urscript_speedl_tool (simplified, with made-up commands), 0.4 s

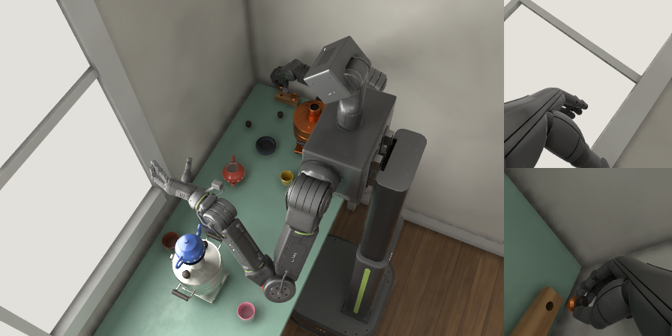R -23 1649 1486, 16 96 24, -84 0 54, 10, tips 13 25 105, 21 46 105, 6 47 105, -8 36 47, -18 35 43. L -321 1109 737, -27 -2 96, 92 30 26, 81, tips 13 10 103, 18 -89 104, 3 -90 105, -11 -90 102, -24 -88 86. Base. Camera 1748, -8 84 54, 100 9 0

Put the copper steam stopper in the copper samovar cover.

right: speedl(in_tool([-0.010, -0.016, -0.108, -0.01, 0.00, -0.04]), a=5)
right: rq_move(255)
right: set_thumb([0.003, 0.010, -0.005])
right: set_index([-0.002, -0.007, -0.003])
right: set_middle([-0.001, -0.005, 0.000])
right: set_ring([0.000, 0.000, 0.000])
right: set_little([0.000, 0.000, 0.000])
left: speedl(in_tool([0.000, 0.000, 0.000, 0.00, 0.00, 0.00]), a=5)
left: rq_move(0)
left: set_thumb([0.000, 0.000, 0.000])
left: set_index([0.000, 0.000, 0.000])
left: set_middle([0.000, 0.000, 0.000])
left: set_ring([0.000, 0.000, 0.000])
left: set_little([0.000, 0.000, 0.000])
set_base([0.000, 0.000, 0.000])
